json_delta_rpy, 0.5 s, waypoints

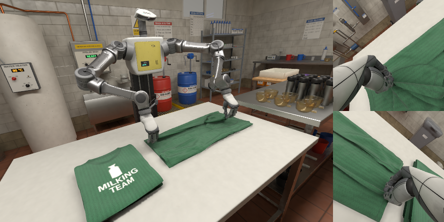R 624 -255 866, -31 0 -95, 95 1 -31, 0, tips 18 46 133, 25 61 135, 7 61 135, -11 56 131. L 701 261 883, -20 0 -98, -98 -1 20, 0, tips 18 -48 133, 25 -60 136, 7 -55 134, -11 -52 131. Base. Camera 1292 -520 1308, -81 45 -37, 51 86 -7

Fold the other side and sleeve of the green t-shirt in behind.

{"right": {"position": {"x": 2.9, "y": 0.0, "z": -4.7}, "rotation": {"roll": 0.2, "pitch": -3.0, "yaw": 0.0}, "thumb": {"thumb_x": 1.0, "thumb_y": 12.1, "thumb_z": -4.9}, "index": {"index_x": -2.0, "index_y": -10.9, "index_z": -4.0}, "middle": {"middle_x": -0.2, "middle_y": -3.4, "middle_z": -1.6}, "ring": {"ring_x": 0.0, "ring_y": 0.6, "ring_z": 0.0}}, "left": {"position": {"x": 12.9, "y": -0.9, "z": -9.1}, "rotation": {"roll": 0.2, "pitch": -1.0, "yaw": 0.1}, "thumb": {"thumb_x": 0.9, "thumb_y": -12.6, "thumb_z": -4.9}, "index": {"index_x": -2.7, "index_y": 12.3, "index_z": -4.3}, "middle": {"middle_x": -0.8, "middle_y": 1.5, "middle_z": -0.8}, "ring": {"ring_x": 0.0, "ring_y": 0.1, "ring_z": 0.0}}, "base": {"forward": -0.1, "left": 0.0, "turn_left": 0.0}}
